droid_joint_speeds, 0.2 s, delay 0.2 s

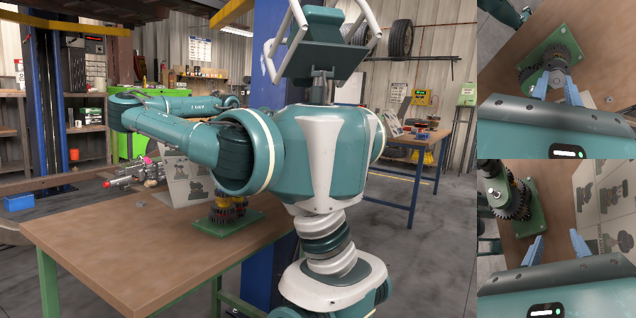R joints 97 54 -95 100 -58 68 -55, 460 -147 1018, -5 57 -82, 100 9 1, 51. L joints 101 24 -85 120 -77 93 -123, 321 38 1036, 0 0 -100, 64 77 0, 30. Torso joints 392. Base. Camera -451 655 1305, 74 -64 -22, -65 -76 4

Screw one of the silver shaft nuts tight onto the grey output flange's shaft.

[0.00, 0.00, 0.00, 0.00, 0.00, 0.00, 0.00, 0.53, -0.02, 0.00, 0.01, 0.00, -0.01, 0.01, -0.16, 0.62, 0.001, 0.000, 0.000, 0.00]
